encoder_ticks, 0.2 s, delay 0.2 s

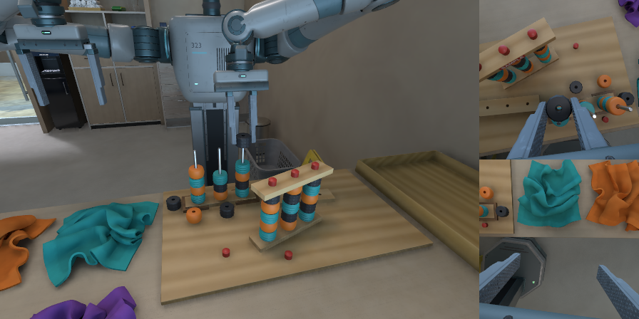R joints 104 68 -77 126 -70 107 -118, 434 -358 312, 0 0 -100, 0 -100 0, 128. L joints 116 23 -107 126 -91 76 -74, 508 63 226, 28 3 -96, 8 -100 -1, 39. Torso joints 693. Base. Camera 1102 -14 495, -87 10 -48, 11 99 2
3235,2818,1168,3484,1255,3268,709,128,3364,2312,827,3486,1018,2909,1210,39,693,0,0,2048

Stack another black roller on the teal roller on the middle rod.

3235,2817,1168,3485,1255,3268,711,128,3353,2201,848,3460,1026,2915,1329,29,693,0,0,2048
